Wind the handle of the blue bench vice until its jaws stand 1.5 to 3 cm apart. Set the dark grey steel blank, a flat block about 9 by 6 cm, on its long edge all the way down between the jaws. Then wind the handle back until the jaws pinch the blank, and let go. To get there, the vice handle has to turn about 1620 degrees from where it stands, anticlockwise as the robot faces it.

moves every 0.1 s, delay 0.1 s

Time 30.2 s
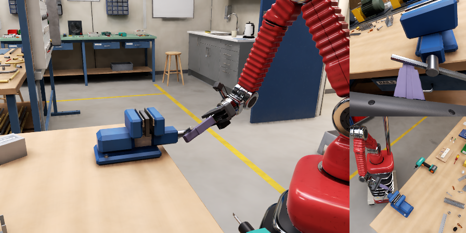C518 R510594481426534442460547579000

R484480544
R484504546
R486525540
R492542523
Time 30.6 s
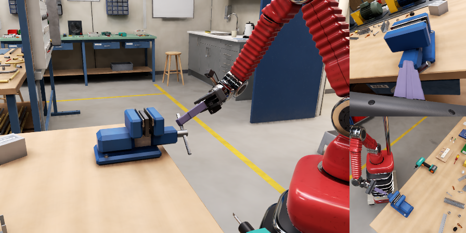C518 R503590498427534441459547578000

R499549502
R507542479
R513529462
R516507453
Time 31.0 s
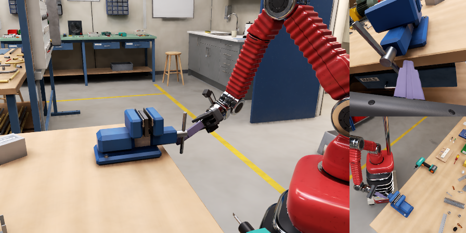C518 R504608496426533441459547578000

R515485454
R511464467
R504452484
R496451508
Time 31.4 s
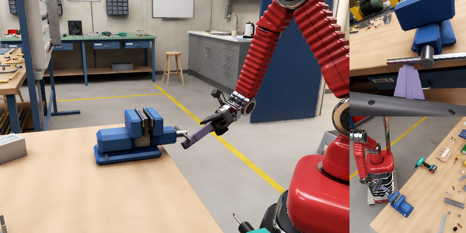C518 R509600481426534442460547579000

R489459527
R485479542
R483501547
R486524540
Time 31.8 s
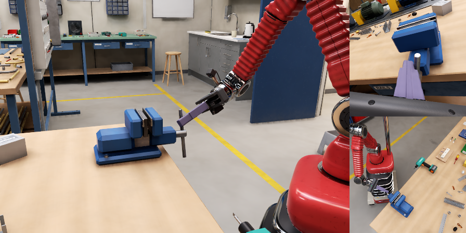C518 R504587493427535441459547578000

R491540526
R498547504
R505545483
R512530463
